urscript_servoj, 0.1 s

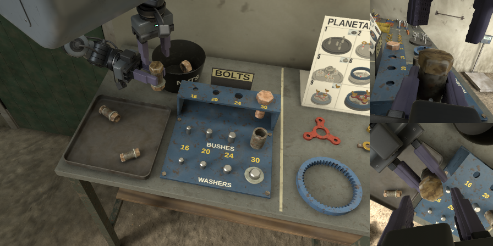R joints 73 -10 -112 96 -73 -18 121, 255 97 265, 0 0 -100, 97 -26 0, 53. L joints 19 44 -101 77 36 48 40, 256 96 189, 26 -97 0, -97 -26 0, 34. Torso joints 748. Base. Camera -185 -409 804, 46 42 -78, 67 -74 1
servoj([1.2821, -0.1784, -1.9481, 1.6720, -1.2741, -0.3145, 2.1150]) # right
rq_move(111) # right
servoj([0.3309, 0.7749, -1.7684, 1.3506, 0.6252, 0.8435, 0.7049]) # left
rq_move(163) # left
set_torso([0.748])
set_base([0.000, 0.000, 0.0000])

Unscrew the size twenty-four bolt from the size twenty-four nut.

servoj([1.2519, -0.1981, -1.9856, 1.6136, -1.2507, -0.3288, 2.0674]) # right
servoj([0.3308, 0.7753, -1.7674, 1.3515, 0.6268, 0.8459, 0.7054]) # left
rq_move(190) # left
set_base([0.000, 0.000, 0.0002])
